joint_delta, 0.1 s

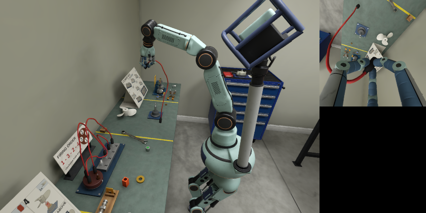R joints 17 12 57 -16 89 -9, 483 -219 512, 14 -36 -92, 97 -13 20, 14, tips 0 -16 145, 11 4 143, -15 8 145. Torso joints 286. Base. Camera 310 907 857, 6 -86 -50, -100 -8 2

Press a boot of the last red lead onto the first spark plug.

R422511480461550508486t499516492i496498497m517483487 B500500500
